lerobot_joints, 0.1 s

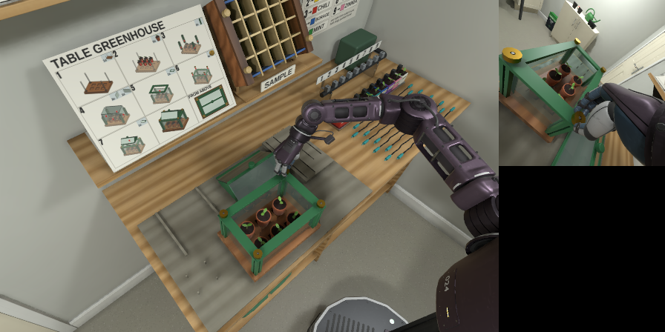R joints 100 57 -107 77 127 -59 -56, 546 -263 172, 0 -2 -100, 44 90 -1, 14, tips 7 26 104, 21 52 105, 4 54 105, -8 34 48, -18 34 44. Torso joints 700. Base. Camera 470 301 926, 20 -57 -80, -94 -35 2
{"j1.pos": 99.7, "j2.pos": 56.9, "j3.pos": -107.4, "j4.pos": 76.7, "j5.pos": 126.5, "j6.pos": -58.6, "j7.pos": -55.9, "grip.pos": 18, "thumb_x.pos": 7.4, "thumb_y.pos": 25.9, "thumb_z.pos": 103.6, "index_x.pos": 20.5, "index_y.pos": 51.8, "index_z.pos": 105.2, "middle_x.pos": 4.2, "middle_y.pos": 53.8, "middle_z.pos": 104.8, "ring_x.pos": -8.0, "ring_y.pos": 34.4, "ring_z.pos": 47.6, "little_x.pos": -18.0, "little_y.pos": 33.9, "little_z.pos": 43.6, "t1.pos": 699.7, "forward.pos": 0.0, "left.pos": 0.0, "turn_left.pos": 0.0}

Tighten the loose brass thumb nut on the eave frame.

{"j1.pos": 104.4, "j2.pos": 60.7, "j3.pos": -112.9, "j4.pos": 86.9, "j5.pos": 115.3, "j6.pos": -46.7, "j7.pos": -30.8, "grip.pos": 0, "thumb_x.pos": 16.4, "thumb_y.pos": 53.8, "thumb_z.pos": 91.1, "index_x.pos": 17.3, "index_y.pos": 36.2, "index_z.pos": 98.9, "middle_x.pos": 4.2, "middle_y.pos": 39.6, "middle_z.pos": 98.3, "ring_x.pos": -8.1, "ring_y.pos": 34.6, "ring_z.pos": 47.3, "little_x.pos": -17.7, "little_y.pos": 34.0, "little_z.pos": 43.6, "t1.pos": 700.0, "forward.pos": 0.3, "left.pos": 0.0, "turn_left.pos": 0.0}
